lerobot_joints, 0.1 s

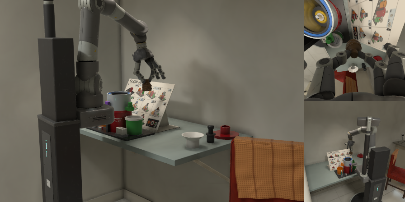R joints -47 0 -26 114 -29 74 7, 477 120 1046, 10 -10 -99, 99 -4 11, 18, tips 0 -23 175, 30 94 176, 0 19 177, -30 95 176. Torso joints 673. Base. Camera -757 -1759 1317, 55 82 -17, 83 -56 -1
{"j1.pos": -46.6, "j2.pos": 0.4, "j3.pos": -25.6, "j4.pos": 113.9, "j5.pos": -29.1, "j6.pos": 73.9, "j7.pos": 6.8, "grip.pos": 12, "thumb_x.pos": 0.0, "thumb_y.pos": -22.5, "thumb_z.pos": 175.2, "index_x.pos": 30.3, "index_y.pos": 94.2, "index_z.pos": 176.3, "middle_x.pos": 0.0, "middle_y.pos": 18.8, "middle_z.pos": 177.5, "ring_x.pos": -30.3, "ring_y.pos": 94.7, "ring_z.pos": 176.2, "t1.pos": 673.2, "forward.pos": 0.0, "left.pos": 0.0, "turn_left.pos": 0.0}

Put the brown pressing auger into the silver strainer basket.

{"j1.pos": -49.3, "j2.pos": -1.7, "j3.pos": -22.2, "j4.pos": 115.4, "j5.pos": -31.3, "j6.pos": 78.2, "j7.pos": 20.9, "grip.pos": 2, "thumb_x.pos": 0.0, "thumb_y.pos": -11.8, "thumb_z.pos": 171.3, "index_x.pos": 30.3, "index_y.pos": 95.0, "index_z.pos": 176.4, "middle_x.pos": 0.0, "middle_y.pos": 3.5, "middle_z.pos": 172.0, "ring_x.pos": -30.3, "ring_y.pos": 95.4, "ring_z.pos": 176.3, "t1.pos": 673.3, "forward.pos": 0.0, "left.pos": 0.0, "turn_left.pos": 0.0}
